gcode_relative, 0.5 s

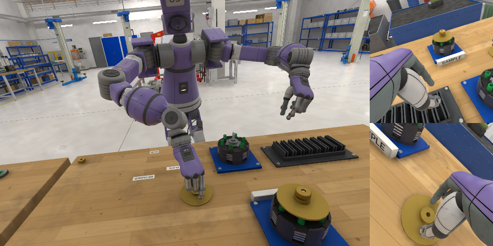R 630 -117 23, 0 0 -100, 100 9 0, 31, tips 15 15 124, 15 78 125, 6 44 74, -10 40 66. L 538 260 167, -7 -37 -93, -98 17 0, 11, tips 15 -28 124, 15 -66 126, 6 -43 74, -10 -40 66. Base. Camera 1045 -217 440, -89 18 -41, 24 97 -9

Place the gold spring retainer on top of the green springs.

T1 G91 G1 X-0.2 Y0.0 Z-3.7 A0.0 B0.0 C0.0 S17.0
T1 M100 (thumb) 0.0 11.9 0.0
T1 M100 (index) 0.0 -11.3 -0.1
T2 G91 G1 X0.0 Y0.0 Z0.0 A0.0 B0.0 C0.0 S10.8
